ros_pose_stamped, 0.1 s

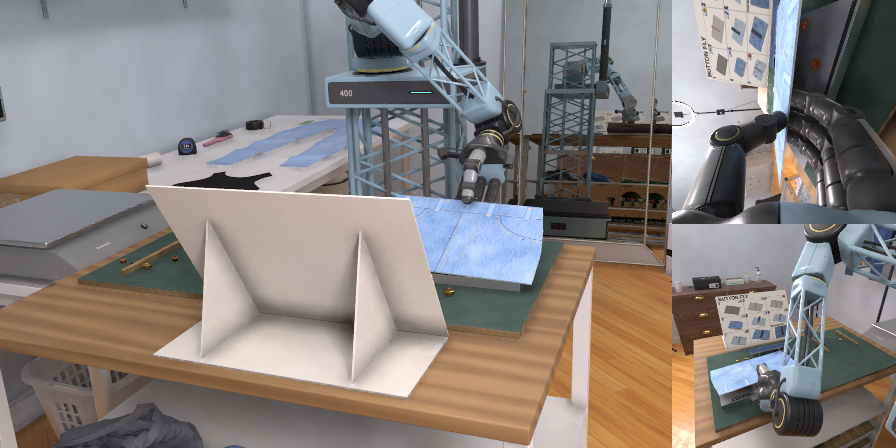R 525 362 108, 91 0 -41, -41 -8 -91, 0, tips 0 -7 171, 30 13 177, 0 12 177, -30 12 176. Base. Camera 1952 777 520, -86 -43 -29, -43 90 -7
pose: {position: {x: 0.5246, y: 0.3625, z: 0.1076}, orientation: {x: -0.618, y: 0.568, z: -0.399, w: 0.369}}
gripper: {position: 0.0000}
thumb: {thumb_x: 0.0000, thumb_y: -0.0069, thumb_z: 0.1707}
index: {index_x: 0.0303, index_y: 0.0131, index_z: 0.1773}
middle: {middle_x: 0.0000, middle_y: 0.0124, middle_z: 0.1767}
ring: {ring_x: -0.0303, ring_y: 0.0116, ring_z: 0.1765}
base: {forward: 0.0000, left: 0.0000, turn_left: 0.000}

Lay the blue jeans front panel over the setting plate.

pose: {position: {x: 0.5236, y: 0.3627, z: 0.1051}, orientation: {x: -0.623, y: 0.573, z: -0.390, w: 0.362}}
thumb: {thumb_x: 0.0000, thumb_y: -0.0029, thumb_z: 0.1697}
index: {index_x: 0.0303, index_y: 0.0091, index_z: 0.1763}
middle: {middle_x: 0.0000, middle_y: 0.0084, middle_z: 0.1757}
ring: {ring_x: -0.0303, ring_y: 0.0076, ring_z: 0.1755}
base: {forward: 0.0001, left: 0.0000, turn_left: 0.000}
